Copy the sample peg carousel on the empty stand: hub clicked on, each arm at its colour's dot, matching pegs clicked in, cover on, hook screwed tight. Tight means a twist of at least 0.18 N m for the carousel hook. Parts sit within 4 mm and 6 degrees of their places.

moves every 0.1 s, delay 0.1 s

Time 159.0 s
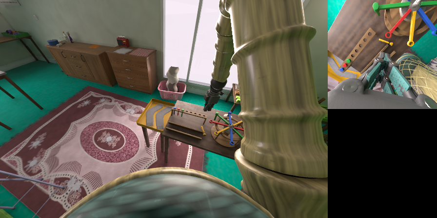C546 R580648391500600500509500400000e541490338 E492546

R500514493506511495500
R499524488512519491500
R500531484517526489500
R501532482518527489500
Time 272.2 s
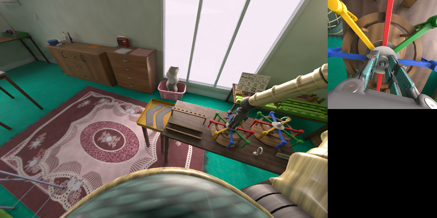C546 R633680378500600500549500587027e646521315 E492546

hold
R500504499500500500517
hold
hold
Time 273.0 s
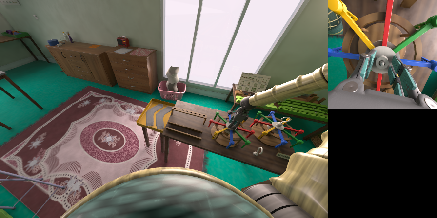C546 R634680377500600499549500587044e647521314 E492546

R508473491501492500500
R518477482500482499506
R530490470499470499500
R537499464499463499500
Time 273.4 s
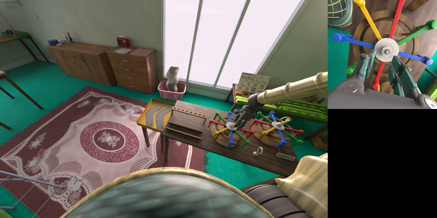C546 R638670374500600501536499593045e651516304 E492546

R539502462499461500500e530509447
R538502463499462499500e524507450
R535501465499464499500e512498463
R531500467499466498500e497484482
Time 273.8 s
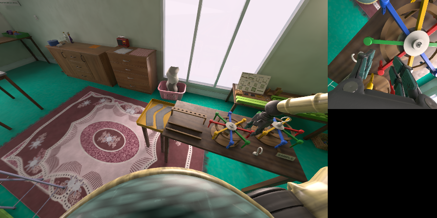C546 R655670356499600501474499597050e662520282 E492546

R529501468499467498500e490479495
R529505468499467498500e492485498
R528509468499467499500e498495498
R524522472500472499500e503508506
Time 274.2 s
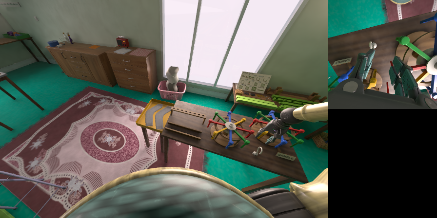C546 R666672342500600500431500572050e656512277 E492546

R518536479500478499500e510523512
R511537488499487499500e514530508
R505527496e513526503
R502516499500499499500e509517500
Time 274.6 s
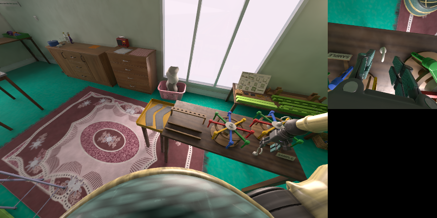C546 R674685334500600500414500550050e659518282 E492546

R500508499e506510498
R499504499500500500500e505506495
Re504504495
hold
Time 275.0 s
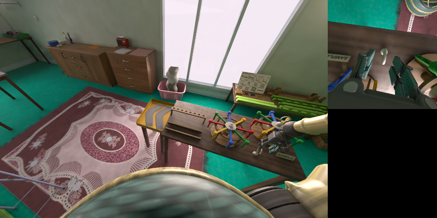C546 R675689334500600500413500550050e660522284 E492546

hold
hold
hold
R497499501
hold
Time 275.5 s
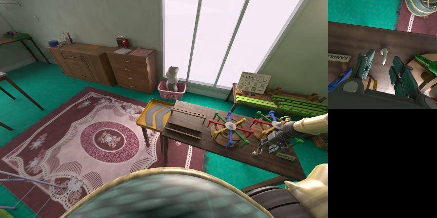C546 R674689334500600500413500550050e660521284 E492546

hold
hold
R498506500
R497514500500501500500
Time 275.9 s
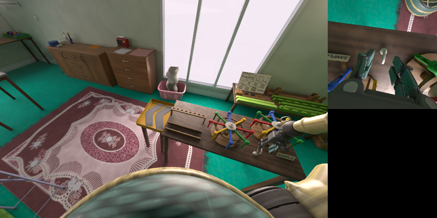C546 R674688335500600500413500550050e659521284 E492546

R496523501500502500500
R496530502500502500500
R497535502
R499537500
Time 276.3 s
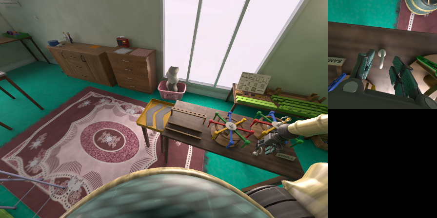C546 R674697335500600500414500552050e663528289 E492546

R501535500
R501530500
R500521500
R499512500501500500460
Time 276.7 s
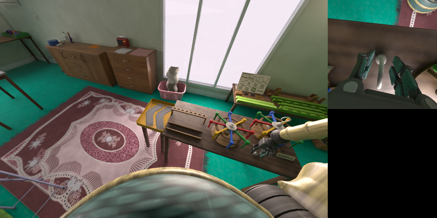C546 R675710335500600499415500552050e668542293 E492546

R499505500501500500460
R498501500501500499460
R497499500500500499468
R497497500
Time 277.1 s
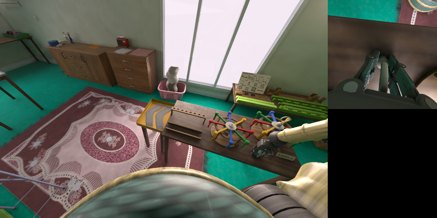C546 R674715335500600500415499552026e665544294 E492546

R497491499
R497482499
R496466499
R496453499
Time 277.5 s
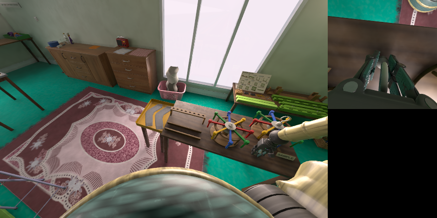C546 R671712335500600500415500552026e660539295 E492546

R496445499
R495442499
R494441501
R491443504499499500500e498475466
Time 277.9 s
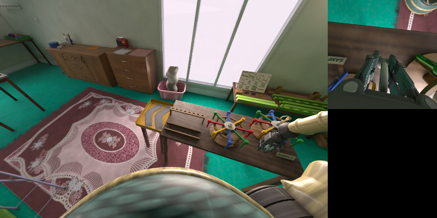C546 R668690334500600501415500552026e651518288 E492546

R482451514499497500500e495480481
R473461525500494500500e496490492
R466477535500492500500e501503503
R462491540500491500500e505514511
